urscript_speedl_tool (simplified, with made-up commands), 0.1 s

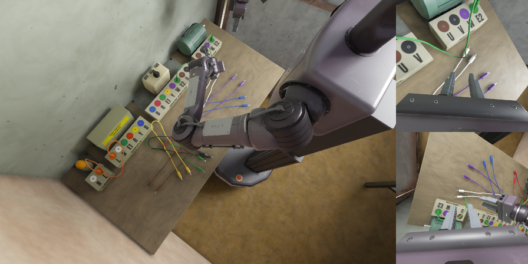R 205 848 707, -1 97 -25, -17 -25 -95, 24. L 122 1006 575, 17 89 43, 95 -26 17, 29. Base. Camera 1939, 4 97 25, 100 -5 0

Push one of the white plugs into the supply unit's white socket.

right: speedl(in_tool([0.000, 0.000, 0.000, 0.00, 0.00, 0.00]), a=5)
right: rq_move(200)
left: speedl(in_tool([0.059, 0.030, 0.116, 0.06, -0.01, 1.12]), a=5)
left: rq_move(189)
set_base([0.000, 0.000, 0.00])
